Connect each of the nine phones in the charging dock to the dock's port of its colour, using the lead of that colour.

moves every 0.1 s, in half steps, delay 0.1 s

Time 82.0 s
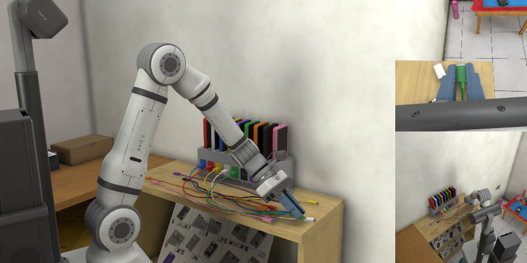C514 R571626509559569458442500418011e482521501

R476414544526502528500
R472414551526502531500
R473416553528502532500
R472420555528502532500
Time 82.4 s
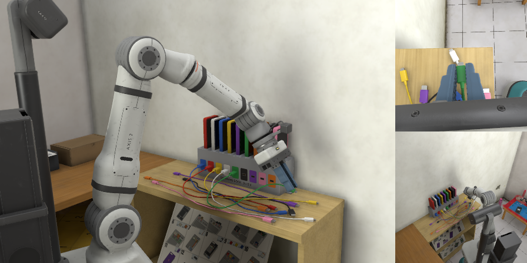C514 R566610518544585471440503420011e471516494

R473420556528502532500
R473424558526504531500
R473428561526504531500
R473432565526502531500
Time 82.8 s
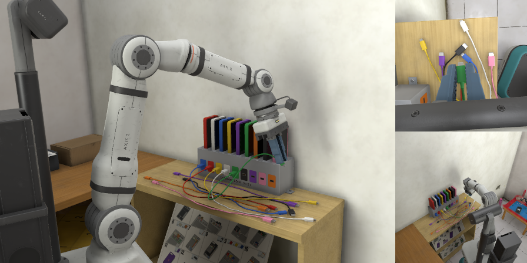C514 R560592532523597490437506422011e469516492

R476436569527502533500
R475442573527502533500
R476446576526502531500
R476452580526502531500
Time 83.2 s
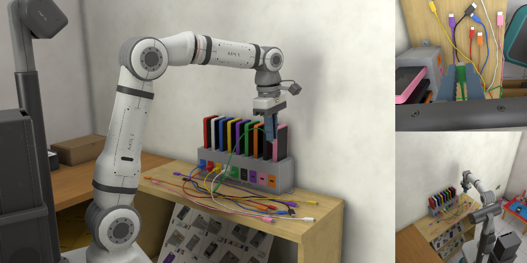C514 R555580546501600508435507424011e474517495

R478456586526502531500
R479464591528502532500
R481468597528502532500
R481476601528502532500
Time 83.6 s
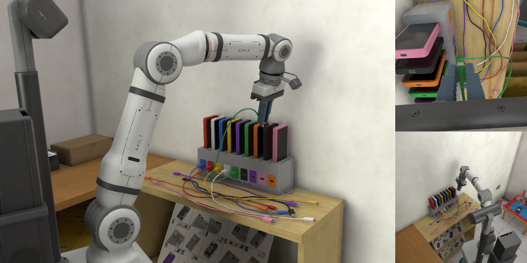C514 R551572562484596524433507426011e480520499

R484488608526500531500
R486500609526500531500
R489510602526500528500
R494516572520502522500
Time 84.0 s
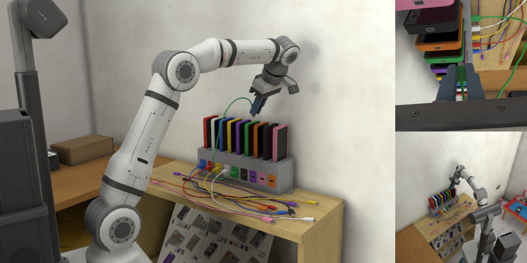C514 R548570583465584541432506427011e490526507

R496516544515500515500
R499510518
hold
hold
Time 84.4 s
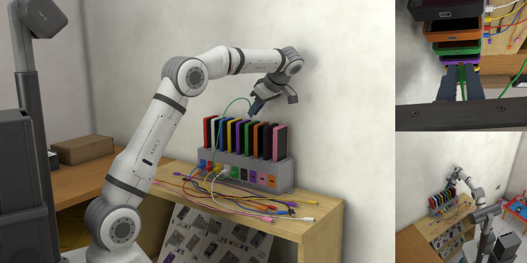C514 R548572591457577548431507428011e496530512

hold
hold
hold
R503504502
R506508506499500502500
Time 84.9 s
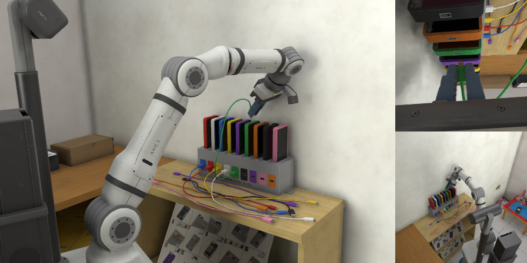C514 R548572591458577548431507428011e496530512

R506512506
R503512504
R502512501
R500514500
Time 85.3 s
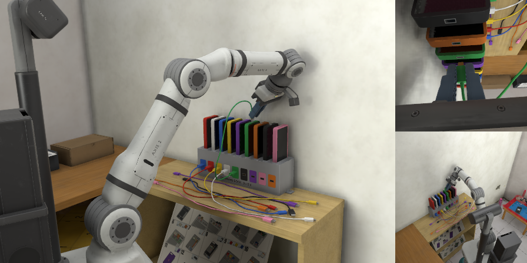C514 R549575592457577547431506428011e497531513

R500514500498498499500
R498510499497498501500
R500510500
R500514500
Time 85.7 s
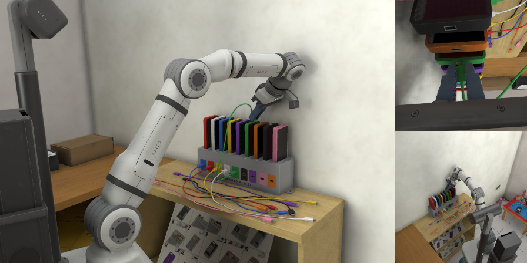C514 R549576592457577547432505427011e497532513

hold
hold
hold
hold
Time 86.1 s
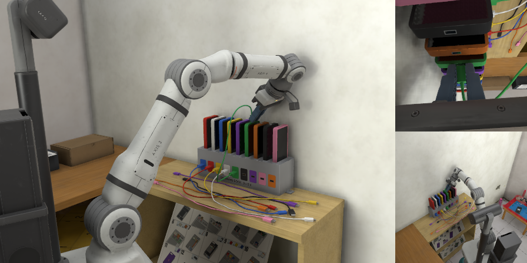C514 R549578592456577547431505427011e498532513

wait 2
R497508501
R497512501
R499516502
R499518502
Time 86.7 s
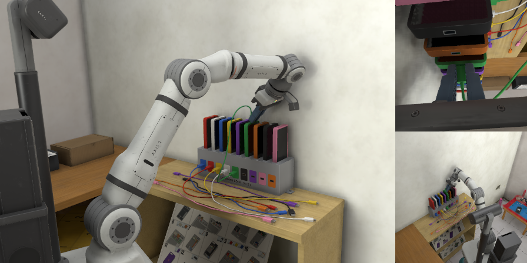C514 R548578592456577547431505427011e498532513

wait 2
R500514500
R500508500
R500506500
R500504500
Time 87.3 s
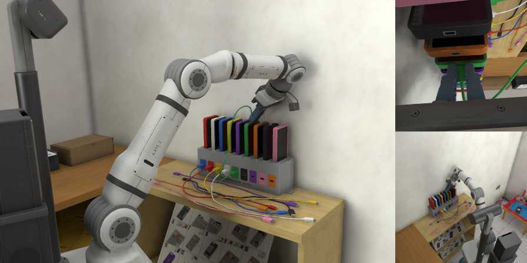C514 R549578592456577547431505427011e498532513

hold
hold
R498494499
R499488497
R499486497
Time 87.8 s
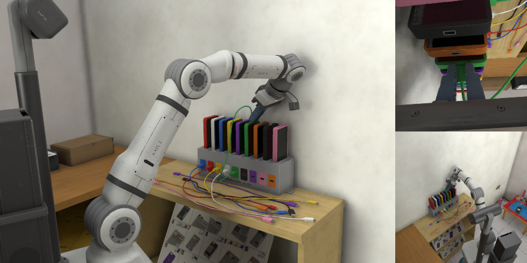C514 R549577592456577546432504427011e497532513

hold
hold
hold
R499508502
R501514503500500500510
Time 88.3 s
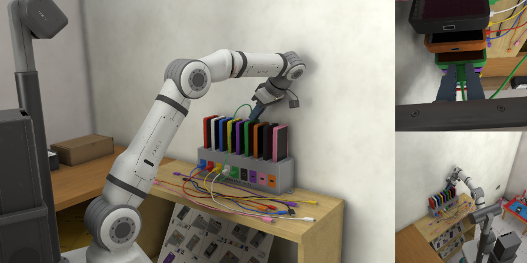C514 R549576592456577546432505427011e497532513

R501512503500500500507
hold
hold
R501498498
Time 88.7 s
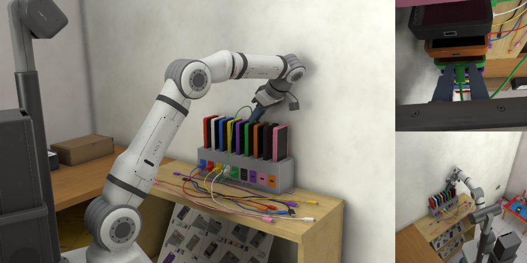C514 R549578592456577546432505427018e498532513

R505486491
R510470483
R518450471
R521442462497498496500
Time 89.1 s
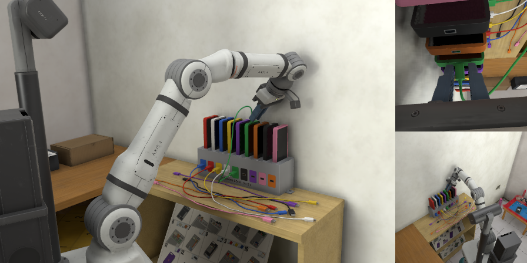C514 R550574590456577546432505427018e498532512

R523462451493496487500
R519494444490496476500
R518522435485494469500
R520536427483492465500
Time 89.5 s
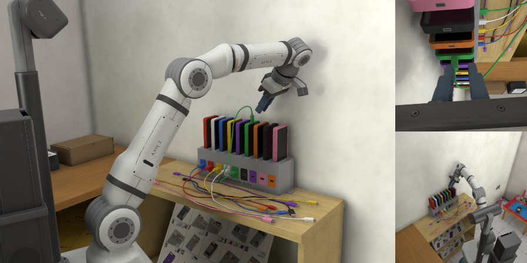C514 R554569580464584541434509426018e495529508

R520542422482492463500
R520546422480492462500
R519546424479492463500
R522548428479492463500
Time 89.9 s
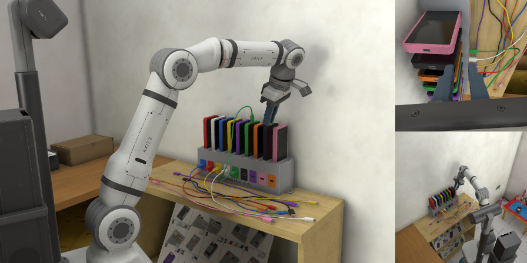C514 R558578564485595528441514420018e486522501

R523548430479492463500
R522548435479492463500
R523550442479490463500
R524554445479490463500
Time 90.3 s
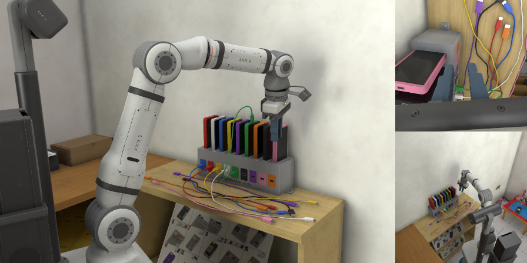C514 R563588551508599515450516415018e477518497

R524554445478490465500
R525556443478490465500
R527558444478490465500
R526556441479490463500
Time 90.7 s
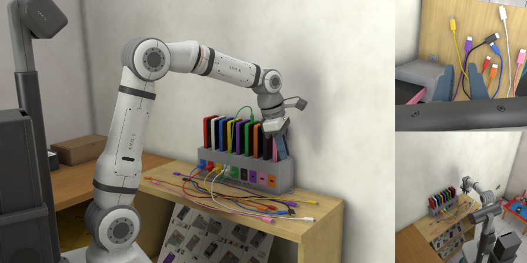C514 R567598541528596503459515410018e473517495

R527556439478490465500
R527556439480490466500
R526556441480490466500
R525552443480488466500
